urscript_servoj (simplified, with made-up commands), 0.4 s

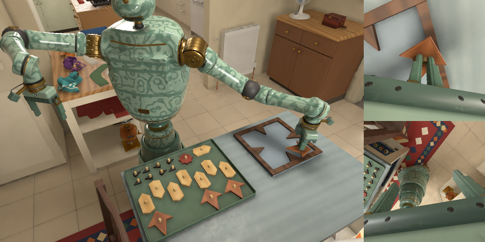R joints 125 51 -111 110 -105 104 -158, 424 -249 1120, 0 0 -100, 0 -100 0, 110. L joints -13 49 61 67 83 -126 -95, 136 743 879, -1 0 -100, 99 14 -1, 11. Torso joints 357. Base. Camera 998 463 1670, -74 -23 -63, -26 96 -5
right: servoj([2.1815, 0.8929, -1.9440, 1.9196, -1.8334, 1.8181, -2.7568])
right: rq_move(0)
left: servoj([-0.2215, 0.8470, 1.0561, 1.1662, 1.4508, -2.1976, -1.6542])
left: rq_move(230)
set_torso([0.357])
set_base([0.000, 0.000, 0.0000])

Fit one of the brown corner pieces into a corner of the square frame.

left: servoj([-0.2962, 0.9014, 1.1603, 0.9753, 1.3775, -2.0657, -2.1032])
left: rq_move(254)
set_base([0.000, 0.000, -0.0006])
